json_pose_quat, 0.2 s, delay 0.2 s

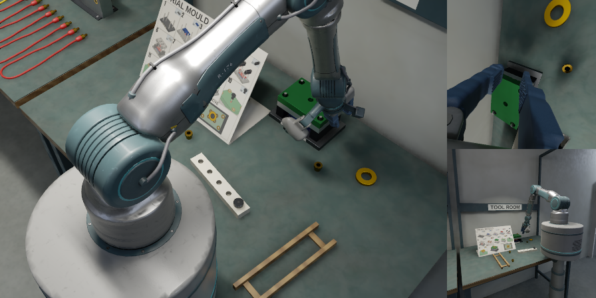R 677 -22 130, 42 4 -91, -91 8 -41, 34. Base. Camera -178 -449 1156, 43 44 -79, 71 -70 0
{"arm": {"position": [0.677, -0.022, 0.130], "rotation": [0.171, -0.666, 0.714, -0.129], "gripper": 0.034}, "base": [0.000, 0.000, 0.000]}

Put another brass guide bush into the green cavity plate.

{"arm": {"position": [0.643, -0.033, 0.116], "rotation": [0.031, -0.730, 0.674, -0.108]}}
